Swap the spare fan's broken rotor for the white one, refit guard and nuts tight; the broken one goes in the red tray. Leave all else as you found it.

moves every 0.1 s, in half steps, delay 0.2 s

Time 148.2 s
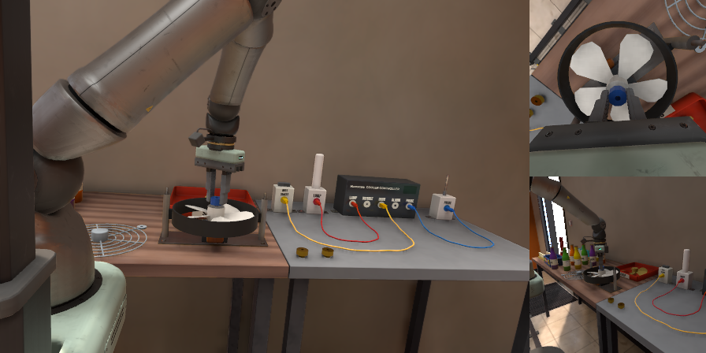C510 R477557466500600500422500562027e488454388

R500502500499608498500
R500502500500608500500
R500502500500608500500
R500502500500608500500e462484516
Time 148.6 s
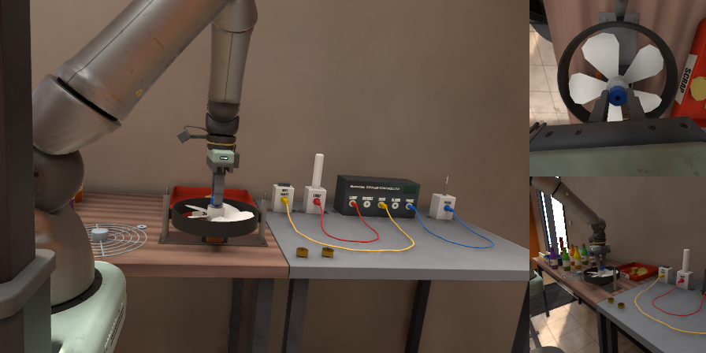C510 R476557466500600501494499600027e478447391

R500502500500608500500
R500502500500608500500
R500502500500606500500
R500502500498606501500
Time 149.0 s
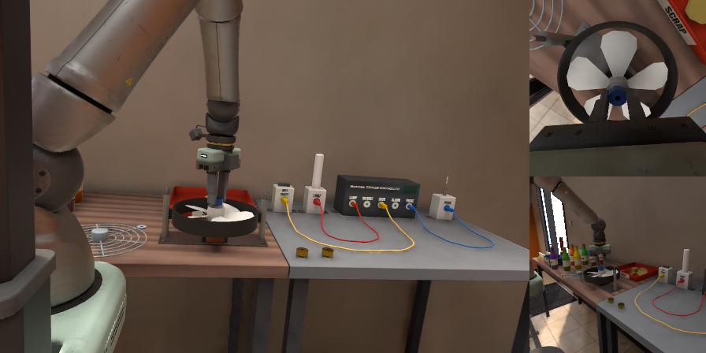C510 R477557466500600501570499571027e469443395

R500502500500608500500e475494514
R498502501500608500500
R498502501500608500500
R498502501501606502500
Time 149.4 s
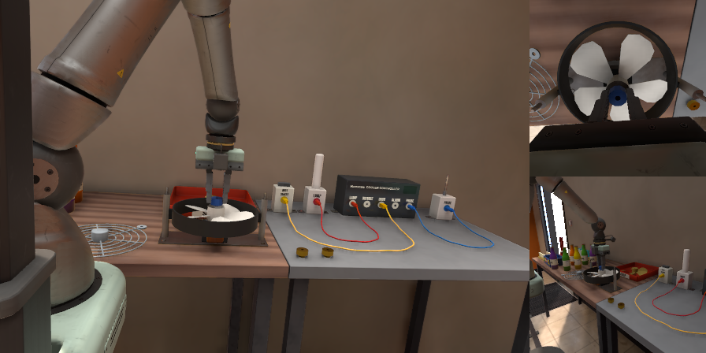C510 R477557466500600500600500496027e463441398

R500502500501606502500
R500502500500608500500
R498502501501608502500e484498509
R500502503501606502500
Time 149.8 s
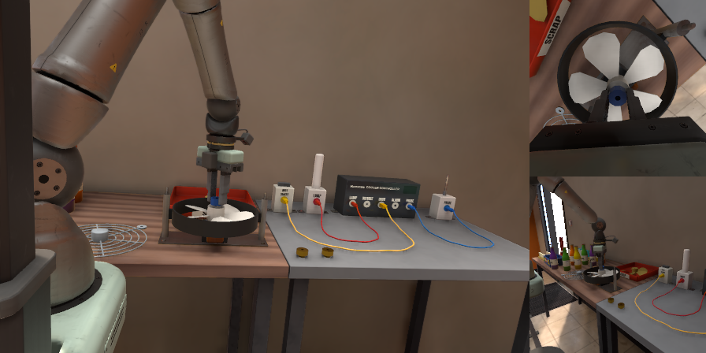C510 R477557466501600500565499424027e456440400

R501502502500608500500
R501502502500608500500
R501502502502608499500
R501502502502608499500
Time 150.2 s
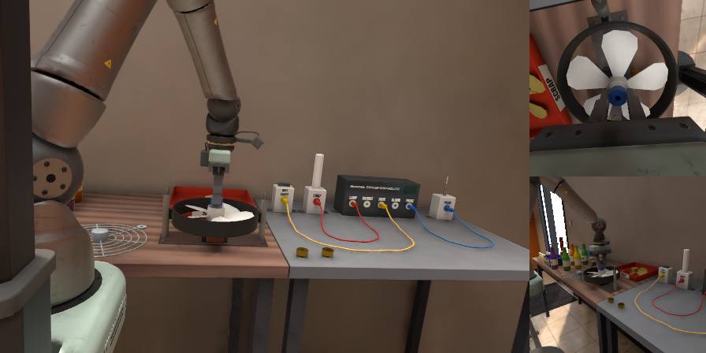C510 R477557466500600500487500401027e452440402

R501502502500606500500e486500505
R501502502500606500500
R500502500502608499500
R500502500502606499500
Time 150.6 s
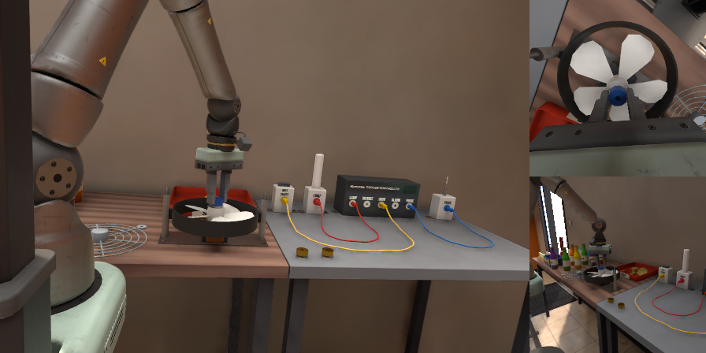C510 R477557466500600500425500434027e449439404

R500502500500592500500
R500502500500568500511
R500502500500524500500
R500502500500478500500
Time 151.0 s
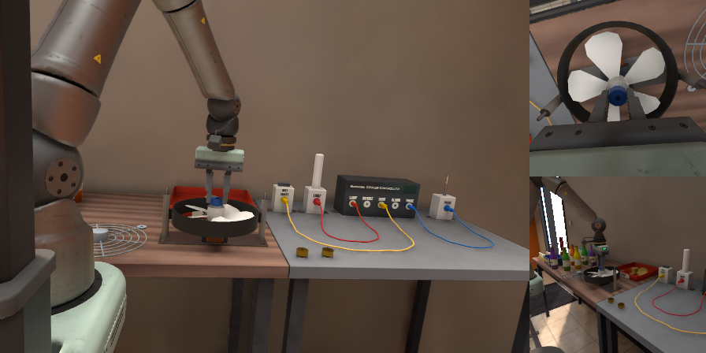C510 R477557466500600500400500503029e445439406

R501500502500436500500
R500498500500408500500e522498489
R500498500500396500500
R502500499502394499500
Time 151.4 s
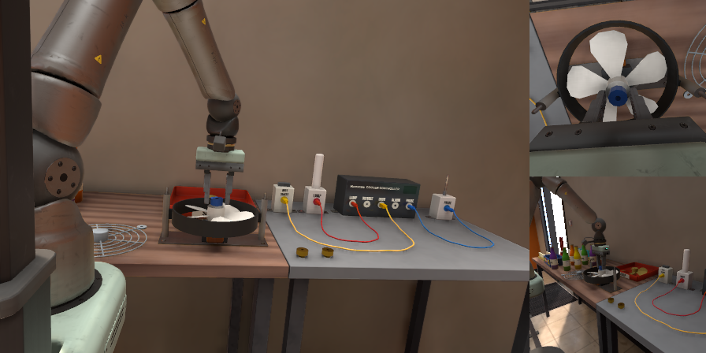C510 R477558466500600500406500467038e446439405

R500502500500396500500
R500500500500396500500
R500500500500396500500
R500500500500394500500e526502488
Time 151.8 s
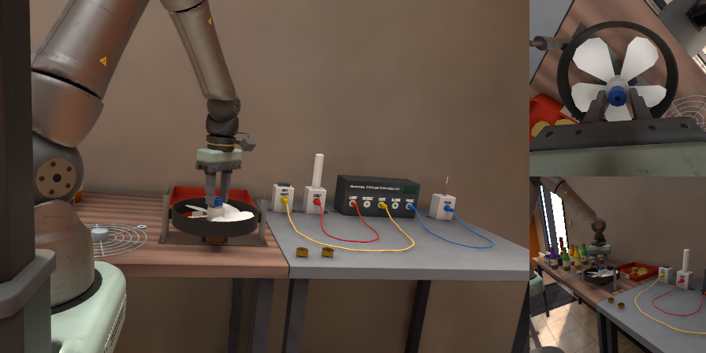C510 R477558466500600500460500409038e450439403

R500500500500394500500
R500498500500396500500
R498498501500396500500
R501500502500396500500
